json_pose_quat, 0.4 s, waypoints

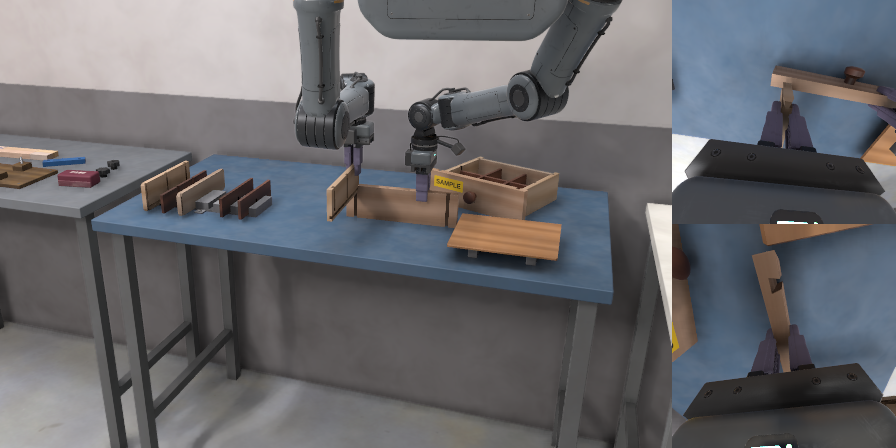R 449 68 77, 0 0 -100, -99 14 0, 18. L 445 246 137, 1 0 -100, -13 -99 0, 11. Base. Camera -1215 -4 654, 91 16 -37, 17 -98 -1
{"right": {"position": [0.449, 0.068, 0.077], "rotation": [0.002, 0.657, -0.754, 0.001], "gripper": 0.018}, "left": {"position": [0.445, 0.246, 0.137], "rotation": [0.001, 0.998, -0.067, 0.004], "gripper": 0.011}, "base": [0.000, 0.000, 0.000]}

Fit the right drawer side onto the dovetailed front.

{"right": {"position": [0.448, 0.068, 0.074], "rotation": [-0.002, 0.657, -0.754, -0.002], "gripper": 0.000}, "left": {"position": [0.444, 0.245, 0.087], "rotation": [0.001, 0.998, -0.066, 0.002], "gripper": 0.000}}
